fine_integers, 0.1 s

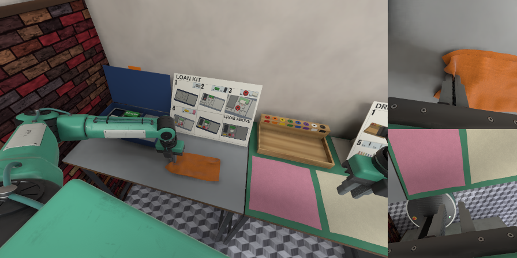R 450 -270 236, 0 0 -100, 13 -99 0, 22. L 468 284 17, 1 -5 -100, 21 -98 5, 2. Base. Head 24 46. Camera 127 32 658, 63 28 -73, 40 -92 0
45000,-27036,23558,-31339,-1967,-64,2221,46751,28430,1743,30771,3350,47,246,0,0,0,4130,8105

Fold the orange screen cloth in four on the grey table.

45030,-27017,23546,-31336,-1969,-66,2221,46965,27681,4549,31142,3252,-8,19,1,10,-5,4132,8096
